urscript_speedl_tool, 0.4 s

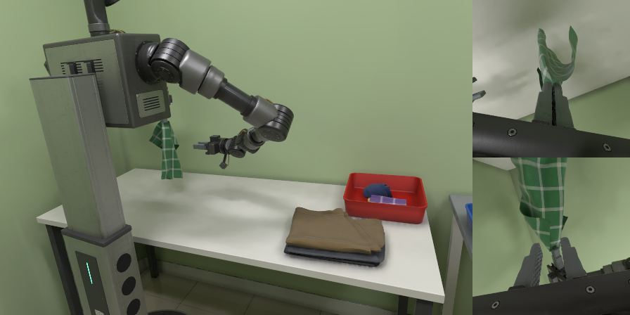R -199 371 1409, -87 4 49, -49 0 -87, 27. L -357 264 1513, 0 100 0, -47 0 89, 2. Base. Camera 636, -2 30 95, 100 8 0

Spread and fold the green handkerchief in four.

speedl(in_tool([-0.002, 0.002, 0.003, 0.00, 0.07, 0.00]), a=5) # right
rq_move(192) # right
speedl(in_tool([-0.007, 0.005, 0.002, 0.00, 0.00, -0.70]), a=5) # left
rq_move(243) # left
set_base([0.000, 0.000, 0.000])
